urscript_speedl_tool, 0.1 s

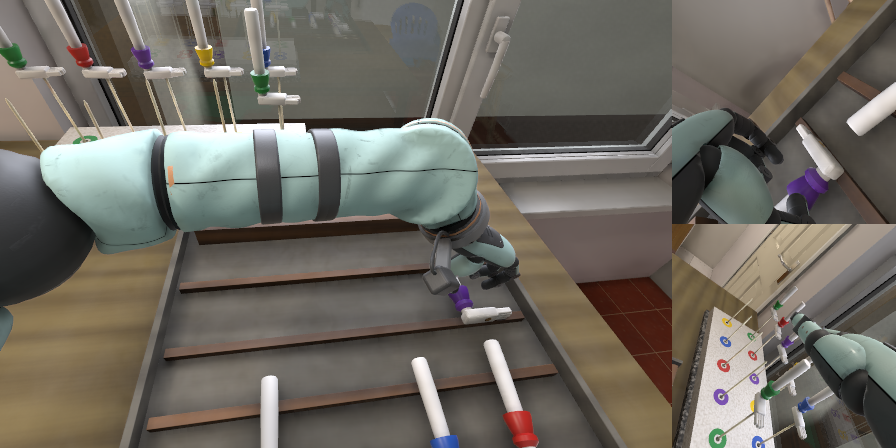R 23 80 362, -22 97 9, -91 -24 34, 25, tips 46 87 63, 22 121 81, 3 129 86. L 181 329 221, 0 100 0, -99 0 -14, 19, tips 14 -18 90, 14 -61 91, 6 -36 62. Base. Head -9 23. Camera 375, 4 71 70, 100 -6 0

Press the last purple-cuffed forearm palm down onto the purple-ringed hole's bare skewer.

speedl(in_tool([0.000, 0.000, 0.000, 0.00, 0.00, 0.00]), a=5) # right
rq_move(176) # right
set_thumb([0.000, 0.000, 0.000]) # right
set_index([0.000, 0.000, 0.000]) # right
set_middle([0.000, 0.000, 0.000]) # right
speedl(in_tool([-0.002, 0.002, 0.062, 0.00, 0.00, 0.00]), a=5) # left
rq_move(195) # left
set_thumb([0.000, 0.000, 0.000]) # left
set_index([0.000, 0.000, 0.000]) # left
set_middle([0.000, 0.000, 0.000]) # left
set_base([0.000, 0.000, 0.00])
set_head([0.00, 0.00])
